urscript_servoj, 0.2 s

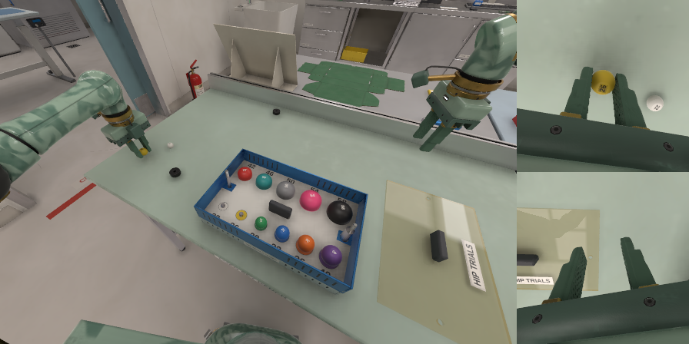R joints 124 44 -114 74 -106 104 -93, 602 -342 161, 0 -1 -100, 100 -7 0, 40. L joints 78 54 -60 69 110 -113 -61, 583 456 34, 2 0 -100, 95 -32 1, 24. Torso joints 228. Base. Camera 192 11 458, 64 9 -76, 14 -99 0
servoj([2.1676, 0.7757, -1.9886, 1.2952, -1.8549, 1.8159, -1.6161]) # right
rq_move(163) # right
servoj([1.3655, 0.9472, -1.0512, 1.2041, 1.9235, -1.9720, -1.0696]) # left
rq_move(200) # left
set_torso([0.228])
set_base([0.000, 0.000, 0.0000])

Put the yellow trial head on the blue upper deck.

servoj([1.3766, 1.0003, -1.0891, 1.4600, 2.0128, -2.0320, -0.8274]) # left
rq_move(255) # left
set_base([0.000, 0.000, 0.0003])
